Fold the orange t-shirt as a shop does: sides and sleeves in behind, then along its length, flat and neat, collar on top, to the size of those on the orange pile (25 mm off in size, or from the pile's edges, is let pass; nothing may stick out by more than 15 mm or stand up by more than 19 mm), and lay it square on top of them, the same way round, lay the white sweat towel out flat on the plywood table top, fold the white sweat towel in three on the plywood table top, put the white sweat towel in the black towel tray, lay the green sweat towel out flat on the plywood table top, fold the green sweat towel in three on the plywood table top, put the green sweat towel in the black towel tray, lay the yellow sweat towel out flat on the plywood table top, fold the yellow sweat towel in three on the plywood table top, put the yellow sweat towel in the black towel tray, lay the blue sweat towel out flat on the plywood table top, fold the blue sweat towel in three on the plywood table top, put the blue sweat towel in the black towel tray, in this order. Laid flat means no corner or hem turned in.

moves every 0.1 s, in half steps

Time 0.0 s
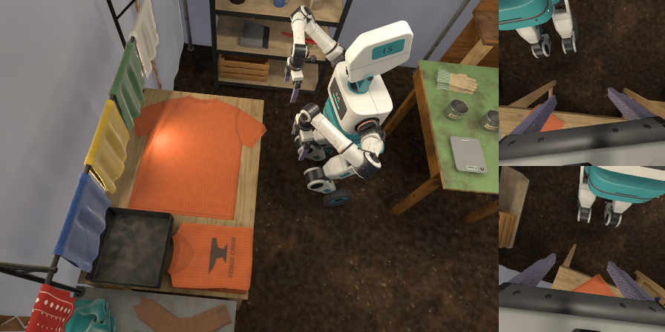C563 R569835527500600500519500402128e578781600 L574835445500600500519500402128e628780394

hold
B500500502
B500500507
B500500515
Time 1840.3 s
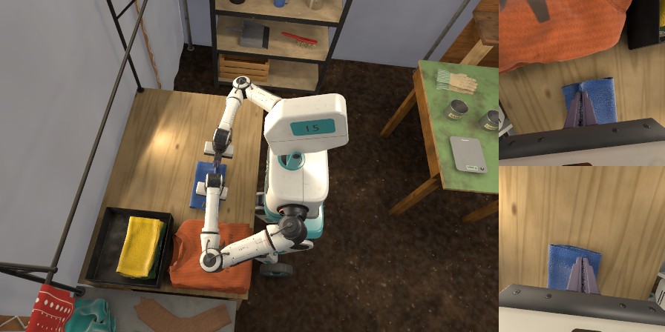C563 R479867432488599500599512492004e508805504 L475867383488599503402488513004e485812307

R517518500501500502500 L517518500497500503500e514542507
R513518499501500502500e508526499 L514518498497500503500e514534507
R510514498501500502500e512532497 L511514500e511528506
R506508500 L506508500
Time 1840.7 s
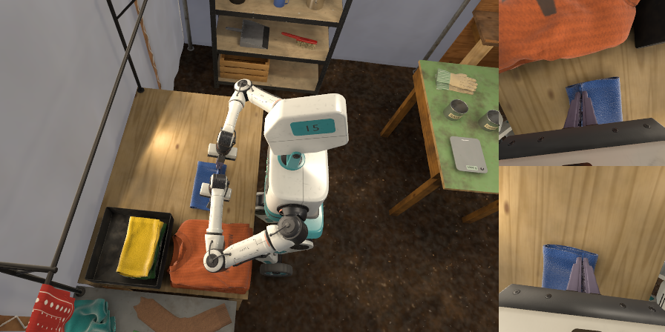C563 R482871432487599500599513493004e510810504 L477871383487599502402486514004e488820308

L502504499
hold
hold
R501502502501500502529 L500500500500500500528
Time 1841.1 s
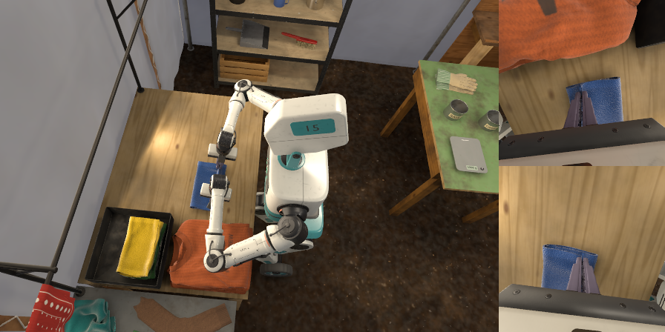C563 R482871432487599501599513493004e510811504 L477871383487599502402487514004e488820308

R501504502501498502500
L502502499
hold
hold
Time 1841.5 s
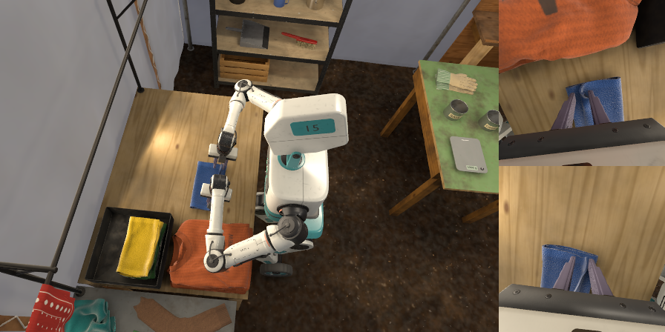C563 R482871432486599501599514494032e510811504 L478871383487599502402486514032e489820308

hold
hold
hold
R502492499e501508497 L500492500501502502500
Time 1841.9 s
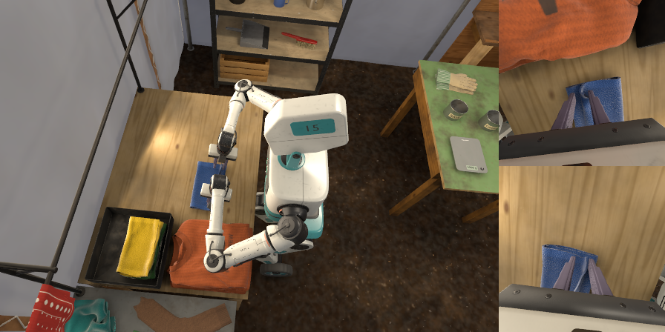C563 R482871433486599501599514493033e510811504 L478871383487599502402486514032e489820308

R504484500501502502500e503514497 L503484501
R508480499e504518494 L504480500500502504500e500502504
R508478499501500502503e503522492 L506478500500504504503e503508507
R507478497501500504500e504530488 L509476501500504504500e504514509
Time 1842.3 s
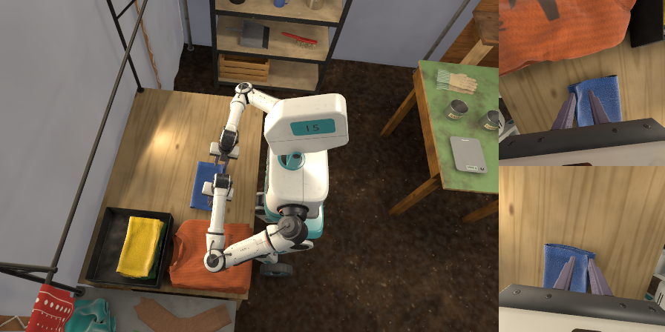C563 R484866432484599501598516493033e511815503 L479867383484599503403483516032e489821309

R507476497500500506504e505534485 L508474503501502504505e505516513
R509476496e503536481 L509476505501500504500e506516515
R509478494501500504506e502534478 L510478504500500504506e505518517
R509482494501500504500e499530477 L509482505500502504500e504514516
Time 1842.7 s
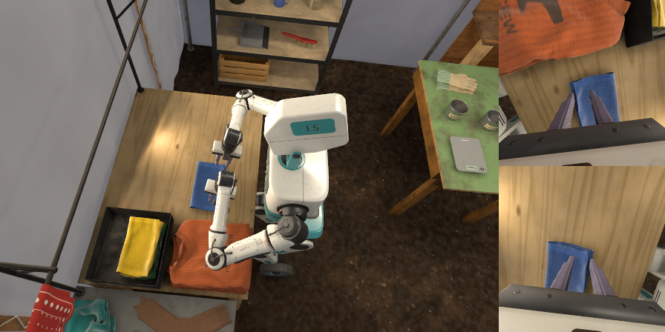C563 R486861431481598501598519493039e512822499 L481861384480598504403480517038e490824312

R507486495501500504500e499524481 L508486503501502504500e502510510
R503492497e499514487 Le500506504
hold
hold
L500500500
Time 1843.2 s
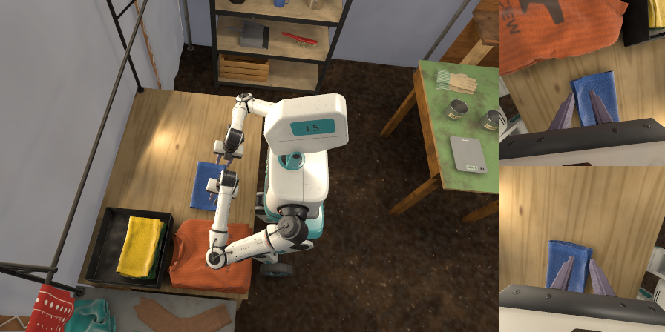C563 R486860431480598502598520493039e512825497 L482860384479598504404479517038e490826313

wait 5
R499500503 L499498503 B499500501
R498500505500502500500 L498498505 B497500504
R494500507 L494498507498502501500 B496500508
R491500506500502500500 L488500507 B494500513
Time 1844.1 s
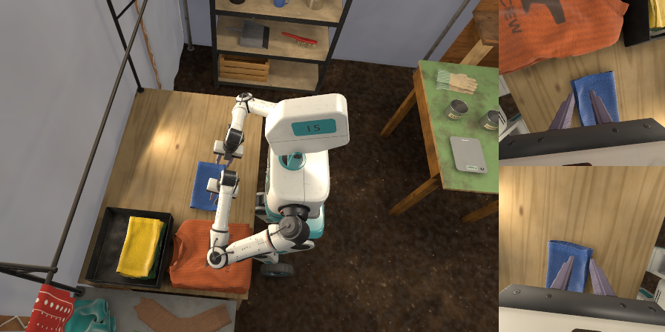C563 R486860431480598502598520494039e512825497 L482860384479598503404479517038e491825314

R489500509500504500500 L482500509500504500500 B492500516
R488500513 L481500512 B491500519
R490500517500504500500 L481500516500506500500 B490500520
R490500519500506500500 L480500521500508500500 B490500520
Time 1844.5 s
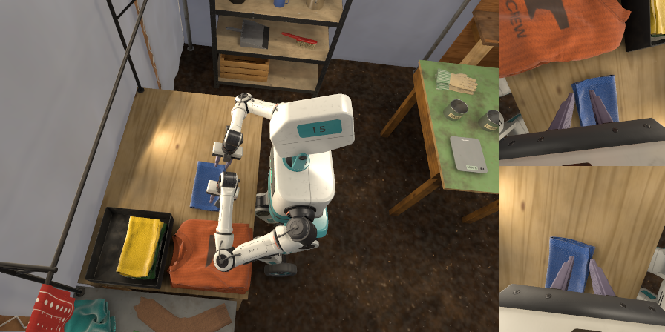C563 R485860428480598501598520496039e511824495 L482860382479598503403479515038e498824311

R492500518498508501500 L481500523501508502500 B491500519
R493500520501508502500 L483500522501506502500 B492500517
R496500521500506500500 L485500521500506500500 B493499515
R499500520500506500500 L489500520500506500500 B495499511
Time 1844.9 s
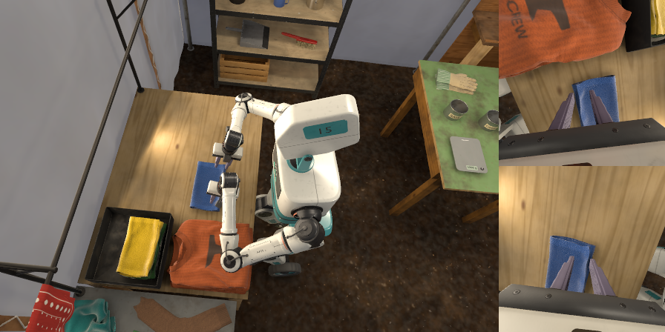C563 R485860428479598501598521496039e512823495 L482860381479598503403479515038e504822311

R500500517500506500500 L492500518500506500500 B497500506
R503500514500504500500 L495500515
R504500511500504500500 L498500512502504499500
R503500507 L499500509
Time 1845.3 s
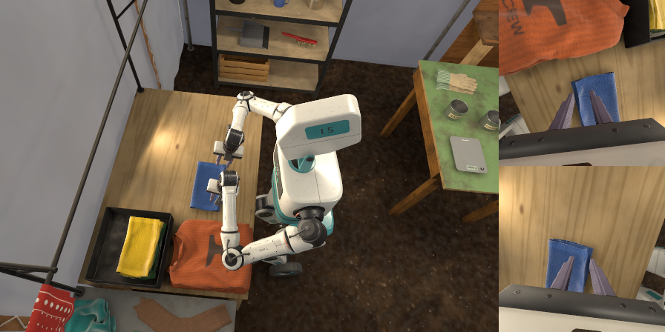C563 R486860430479598501598521493039e513822498 L482860384479598503404479517038e505822312

R501500504
R501500502
hold
hold
L500500500
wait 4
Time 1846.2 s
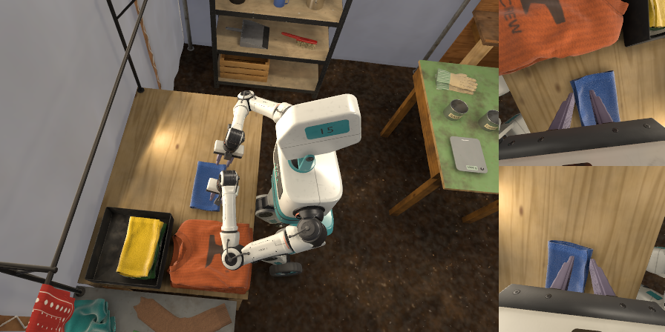C563 R487860431479598502598521493039e514822498 L482860384480598504404479517038e505822313

R501506497 L503508501499500498503
R501514493499500498505 L503516501499498498505
R501520491 L503520501499498498500
R501524493500500496508 L503522501501498497509
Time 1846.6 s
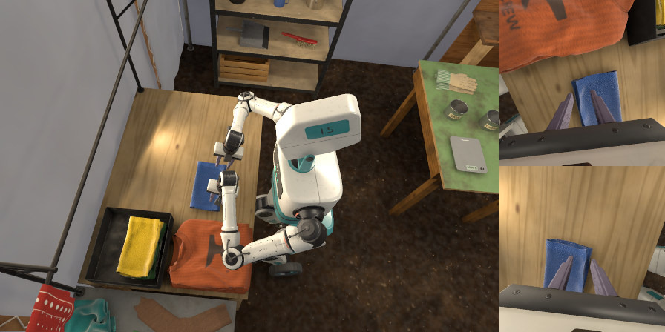C563 R487863429481598501598519493047e514823497 L483863385481598503403481516047e505823313

R501526493500500496500 L503526503500498496500
R499528492499500496500 L503530503499496496500
R500528494 L503528501
R500528496 L501528502499498498500
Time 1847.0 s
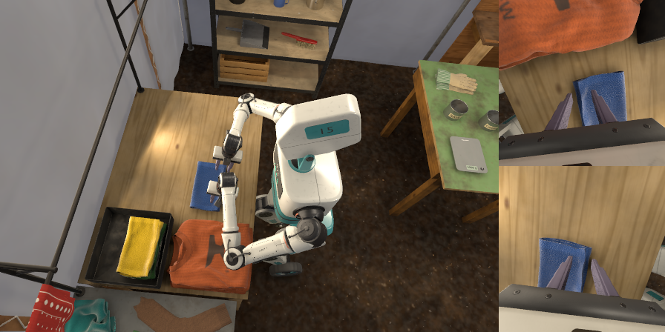C563 R487869428483599501598517493047e515826497 L483869385483598502403483514047e507826313

R500526496500500500500 L500528500
R499526498 L501526502
R500522500 L500520500
R500516500 L500516500
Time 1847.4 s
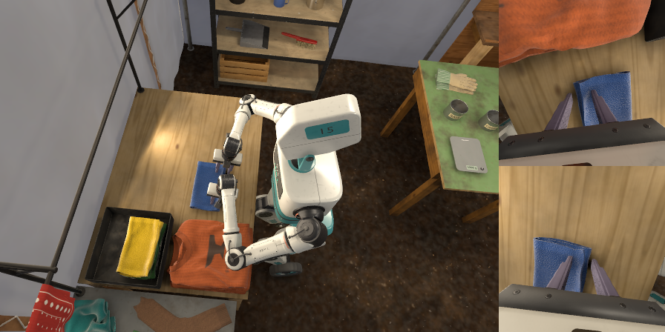C563 R487874428483599501598517493046e517828497 L483874385484599502402483514047e508828313

R500510500 L500510500
hold
hold
hold
R501502502499500498496 L500504500502500499496
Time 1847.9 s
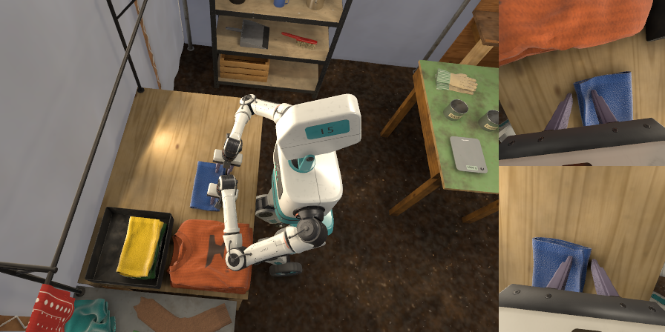C563 R487875428483599501598517493047e517828497 L483875385483599502402483514047e509828313

R501504502
R498504501500500500500 L497504499500500500500
R494502500501500502500 L494504500499500503500
R492502501501500504496 L492504501500500504496
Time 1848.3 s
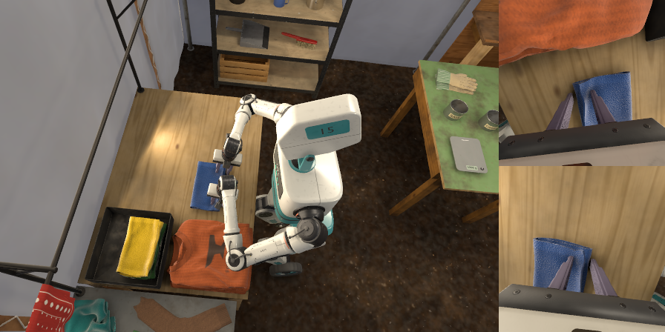C563 R486875428482598501598518493039e518828497 L482875385482598503403482514039e509828312

R492502501500500506500 L489504500500500506500
R494502500500500506496 L492504501501500508496
R492502501501500508500 L489504500501500508500
R492502501501500508496 L492504501503500507496
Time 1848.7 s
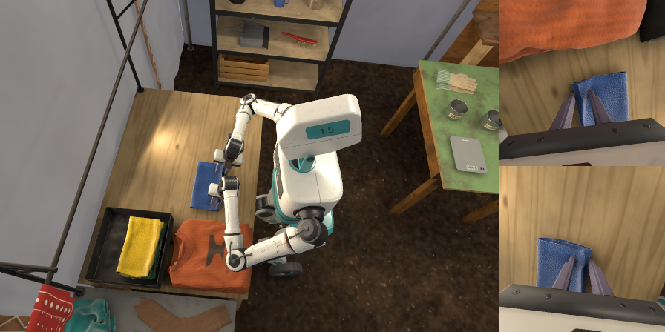C563 R485875428476597502597524493031e518828497 L481875385477597504404476514031e509828312

R492504501501500508500 L489504500502500510500
R494502500501500508496 L492504501502500510496
R492504501500500511500 L490506502502500510500
R492504501500500511496 L492504501503500512496
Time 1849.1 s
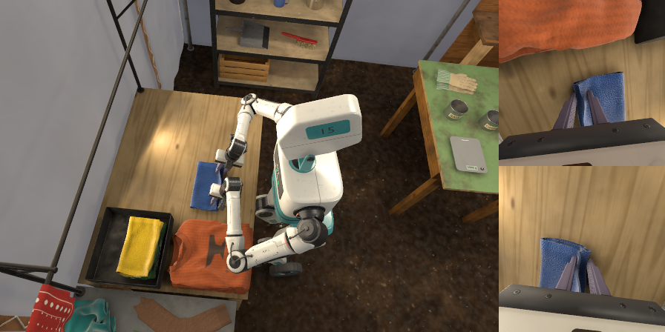C563 R484875428469595502595531494024e519828498 L480875386470595505406470514024e510829310

R490504502501502513500 L490506502503500512500
R492504501501502513496 L489506500503500512496
R492504501501500513500 L489506500502500514500
R494504500500500511496 L491506499501500513496
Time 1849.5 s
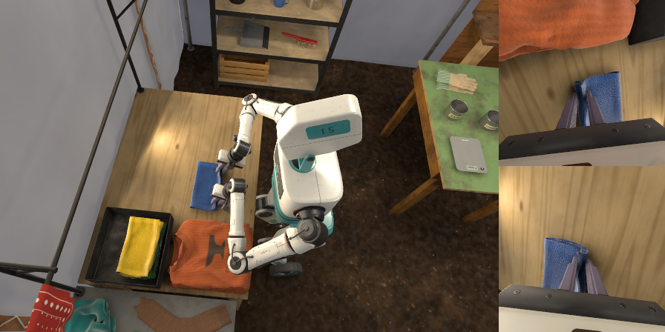C563 R483875428461592503592539493017e520829498 L480874386461592506409461513018e510829309

R492504501501500508500 L489506500502500510500
R496504500500500504496 L492506501502500506496
L494506500
R496504501500500500496 L496506500500500500496
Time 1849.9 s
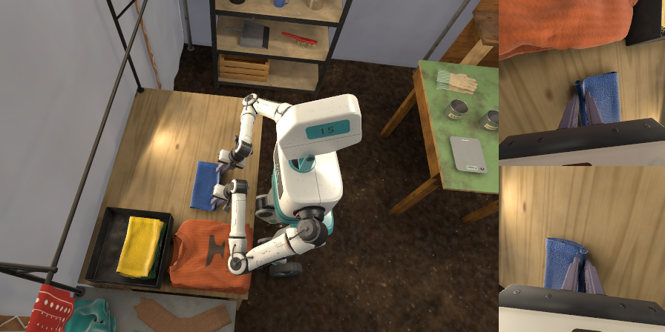C563 R483875428458591503591542493014e521829499 L479874386459591507410458513014e511830308

hold
L497506499500500500496
hold
R496502501500500500496 L497504499500500500496
R494496502501500502500 L497498499
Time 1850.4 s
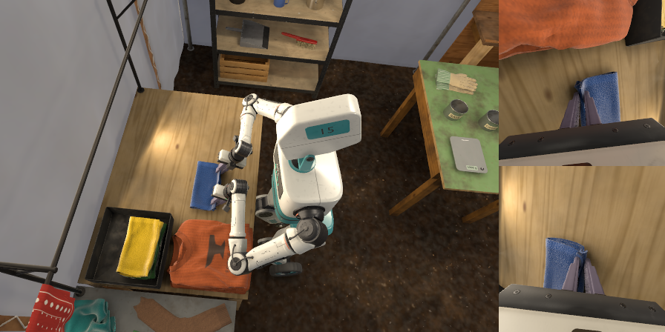C563 R482875428459591503591541494014e521829499 L479875386459591507410458513012e511830308

R492484501 L496486500499500503500
R489474500501500504500 L493476499
R489470500501500504506 L493470499500498504497
R489468500500500504500 L491466499
